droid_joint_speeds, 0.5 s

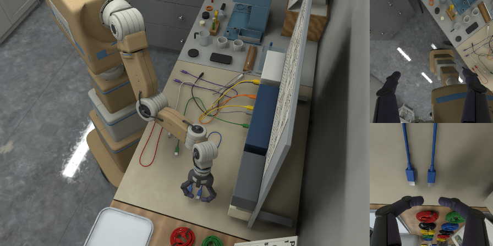R joints -9 26 70 69 29 -83 -46, -33 -745 32, -30 -22 -93, 60 -80 0, 27, tips 0 -22 130, 0 21 130. L joints 161 -3 -147 73 -83 82 -140, 358 198 556, 0 0 -100, 0 -100 0, 126, tips 0 75 146, 0 -74 147. Torso joints 580. Base. Camera -298 -1099 1177, 31 48 -82, 82 -57 -3

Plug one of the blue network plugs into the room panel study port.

[0.10, -0.02, 0.01, -0.19, 0.08, 0.22, -0.05, 0.79, 0.000, 0.000, 0.000, 0.000, 0.000, 0.000, 0.00, 0.00, -0.01, 0.00, 0.00, 0.01, 0.00, 0.00, 0.000, 0.000, 0.000, 0.000, 0.000, 0.000, -0.001, 0.000, 0.000, 0.000]
